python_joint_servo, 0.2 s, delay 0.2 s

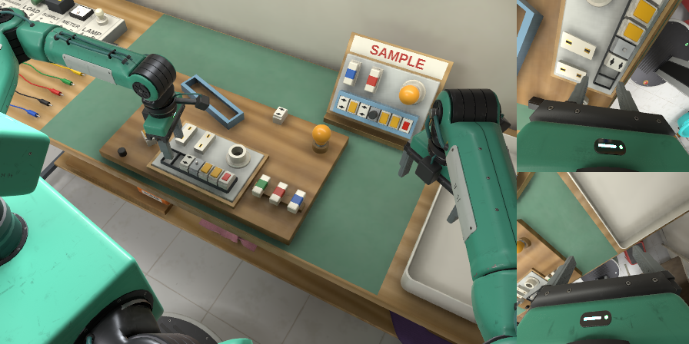R joints 111 56 -104 95 -78 92 -126, 604 -361 218, 0 1 -100, -28 -96 -1, 110. L joints 84 49 -87 126 86 -91 12, 453 179 95, 0 0 -100, -91 -41 0, 54. Torso joints 567. Camera 68 -448 942, 43 40 -81, 64 -77 -4
right.servo_j([1.942, 0.980, -1.821, 1.658, -1.360, 1.609, -2.203])
right.gripper.move(0.110)
left.servo_j([1.469, 0.848, -1.520, 2.202, 1.496, -1.585, 0.205])
left.gripper.move(0.054)
torso.move(0.567)

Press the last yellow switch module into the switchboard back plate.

right.servo_j([1.943, 0.979, -1.821, 1.656, -1.359, 1.610, -2.204])
left.servo_j([1.452, 1.046, -1.499, 2.213, 1.498, -1.576, 0.587])
